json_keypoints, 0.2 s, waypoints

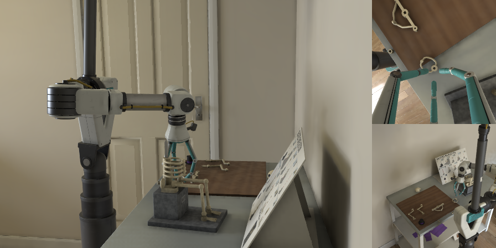R 472 -261 74, -5 15 -99, 52 -84 -15, 34, tips 0 -23 200, 20 11 200, -20 12 199. Camera 897 -1583 485, -28 95 -16, 96 28 -3
{"arm": {"points": [478.0, -278.1, 192.6, 457.6, -238.0, 78.2, 485.9, -283.1, 70.0], "thumb": [0.0, -23.4, 199.9], "index": [20.0, 11.5, 199.7], "middle": [-20.5, 11.7, 199.4]}}

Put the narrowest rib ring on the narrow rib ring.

{"arm": {"points": [477.1, -274.7, 178.7, 457.1, -234.3, 64.3, 485.2, -279.1, 56.1], "thumb": [0.0, -23.3, 199.9], "index": [20.4, 11.8, 199.5], "middle": [-20.6, 11.6, 199.3]}}
